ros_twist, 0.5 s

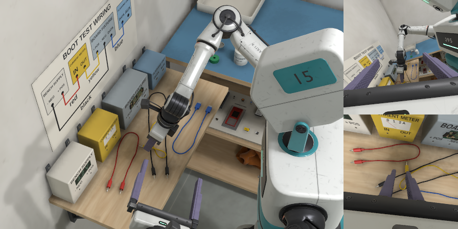R 497 -198 71, 37 -12 -92, -31 -95 0, 29. L 378 145 402, -5 -100 -7, -95 7 -32, 128. Camera 279 835 1427, 9 -65 -75, -99 -12 -1

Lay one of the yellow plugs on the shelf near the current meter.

right_twist: {linear: {x: 0.061, y: -0.062, z: -0.058}, angular: {x: 0.01, y: 0.00, z: 0.30}}
right_gripper: {position: 0.029}
left_twist: {linear: {x: 0.000, y: 0.000, z: 0.000}, angular: {x: 0.00, y: 0.00, z: 0.00}}
left_gripper: {position: 0.128}
